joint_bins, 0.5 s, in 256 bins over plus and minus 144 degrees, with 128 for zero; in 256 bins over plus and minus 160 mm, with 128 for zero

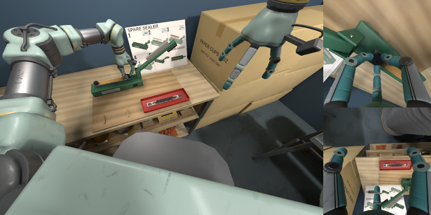R joints 114 36 -80 106 -115 136 114, 423 -160 329, 0 0 -100, 0 100 0, 142, tips 0 -82 147, 71 41 147, -71 41 147. L joints 99 42 -110 71 -108 95 -169, 593 343 96, 0 0 -100, -98 -22 0, 20, tips 0 18 146, 16 -9 147, -15 -9 146. Torso joints 361. Base. Camera 97 15 544, 55 12 -83, 21 -98 0

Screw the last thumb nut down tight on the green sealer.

128 128 128 128 128 128 128 255 128 128 128 128 128 128 128 128 128 127 128 131 128 126 130 143 50 128 141 133 145 118 136 111 119 136 128 128 128 128
